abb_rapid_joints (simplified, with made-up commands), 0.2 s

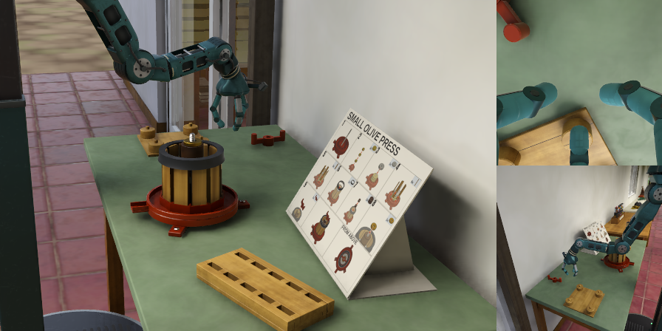R joints -16 20 80 11 -63 161, 536 150 92, 0 -1 -100, -84 -54 1, 44, tips 0 -31 152, 26 15 152, -26 15 152. Torso joints 764. Base. Camera -128 -1801 723, 32 88 -35, 94 -34 3
MoveAbsJ [-16.0,20.0,80.5,11.4,-62.6,161.5], v10, fine, tool0;
g_MoveTo 43.9;
Set_thumb [0.0,-31.4,152.2];
Set_index [25.7,14.9,151.9];
Set_middle [-25.6,14.8,151.7];
Set_torso [764.5];
Set_base [0.0,0.0,0.0];

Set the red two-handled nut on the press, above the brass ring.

MoveAbsJ [-19.4,23.9,71.8,11.8,-57.2,161.2], v300, fine, tool0;
g_MoveTo 47.8;
Set_thumb [0.0,-32.2,152.4];
Set_index [28.5,16.3,152.4];
Set_middle [-27.6,16.3,152.2];
Set_base [0.1,0.0,0.0];
